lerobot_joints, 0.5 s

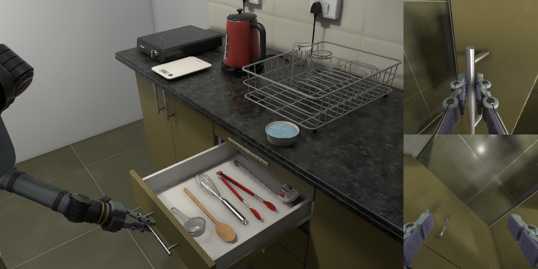R joints 52 0 55 0 -107 0, 640 -217 252, 0 0 -100, 0 100 0, 106. L joints -47 -2 110 -59 -29 -7, 301 301 36, 66 41 -63, 45 45 77, 11. Torso joints 617. Camera 666 -417 837, -19 83 -53, 98 19 -7
{"right_j1.pos": 51.7, "right_j2.pos": 0.0, "right_j3.pos": 55.4, "right_j4.pos": 0.0, "right_j5.pos": -107.1, "right_j6.pos": 0.0, "right_grip.pos": 100, "left_j1.pos": -46.7, "left_j2.pos": -2.3, "left_j3.pos": 109.9, "left_j4.pos": -58.9, "left_j5.pos": -28.5, "left_j6.pos": -7.1, "left_grip.pos": 10, "t1.pos": 617.3}

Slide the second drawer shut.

{"right_j1.pos": 52.0, "right_j2.pos": -0.1, "right_j3.pos": 54.7, "right_j4.pos": -0.1, "right_j5.pos": -106.8, "right_j6.pos": 0.0, "right_grip.pos": 100, "left_j1.pos": -38.8, "left_j2.pos": 9.3, "left_j3.pos": 106.5, "left_j4.pos": -44.9, "left_j5.pos": -33.8, "left_j6.pos": -10.3, "left_grip.pos": 0, "t1.pos": 617.0}
